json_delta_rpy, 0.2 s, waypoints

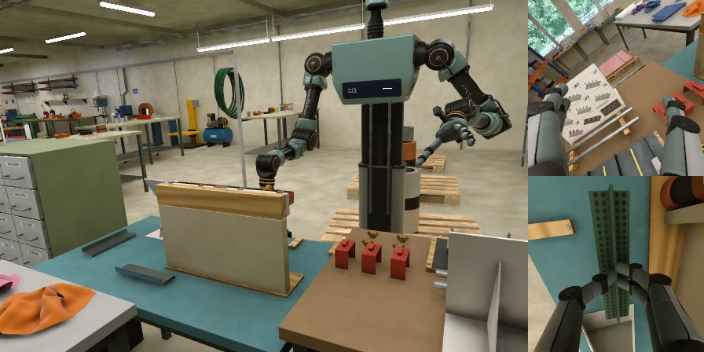R 500 -307 123, 16 -2 -99, 98 -6 16, 0, tips 0 -8 144, 12 7 146, -12 7 146. L 536 287 426, 91 -14 -39, -34 -79 -52, 126, tips 0 75 145, 12 -74 147, -12 -74 147. Base. Camera 1598 338 614, -84 -49 -23, -49 87 -6

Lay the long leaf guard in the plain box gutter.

{"right": {"position": {"x": 19.8, "y": -12.2, "z": 55.9}, "rotation": {"roll": -0.6, "pitch": 0.5, "yaw": 1.5}, "thumb": {"thumb_x": 0.0, "thumb_y": 22.1, "thumb_z": -12.8}, "index": {"index_x": 0.0, "index_y": -18.0, "index_z": -9.1}, "middle": {"middle_x": 0.0, "middle_y": -18.0, "middle_z": -9.1}}, "left": {"position": {"x": 0.0, "y": 0.2, "z": 0.0}}, "base": {"forward": 0.1, "left": 0.0, "turn_left": 0.0}}
